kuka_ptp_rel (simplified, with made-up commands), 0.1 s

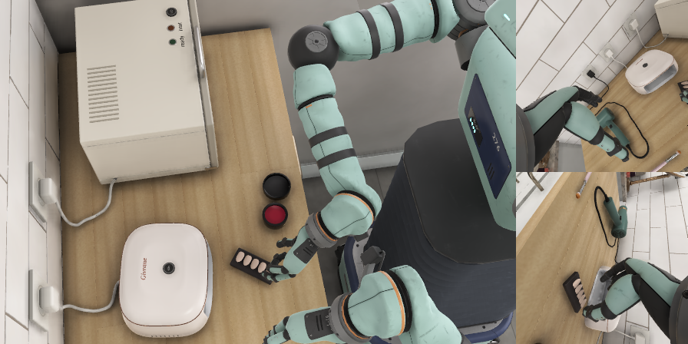R joints 98 17 -89 98 61 -92 75, 492 104 927, 52 -36 -78, 58 81 1, 34, tips 12 7 104, 13 71 105, 5 37 62. L joints 74 86 -35 116 114 -105 82, 485 296 1142, 0 0 -100, -100 0 0, 81, tips 13 10 103, 18 -89 104, 3 -90 105. Torso joints 232. Camera 584 491 2082, -7 -44 -89, -99 15 0

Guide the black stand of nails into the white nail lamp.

R: PTP_REL {A1 -0.85, A2 -0.73, A3 -0.52, A4 -1.06, A5 -1.21, A6 0.65, A7 -0.11}
R: GRIP(34.2)
